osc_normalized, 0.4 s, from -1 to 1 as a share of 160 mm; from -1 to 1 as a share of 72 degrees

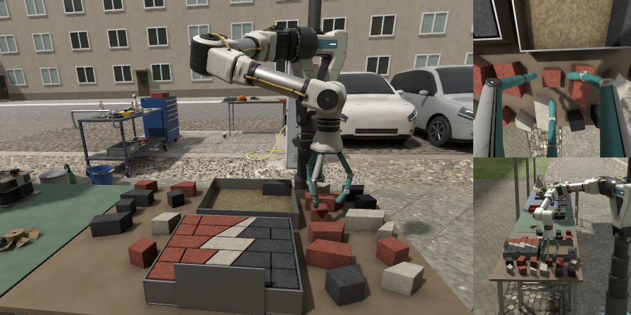R 436 -232 71, 0 0 -100, -57 82 0, 74, tips 0 -43 200, 37 21 200, -38 22 200. Base. Camera 1026 -657 404, -92 26 -28, 28 96 -2

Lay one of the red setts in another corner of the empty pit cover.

[0.000, -0.005, -0.008, 0.000, 0.000, 0.000, 0.16, 0.000, 0.000, 0.000, 0.000, 0.000, 0.000, 0.000, 0.000, 0.000, 0.000, 0.000, 0.000]
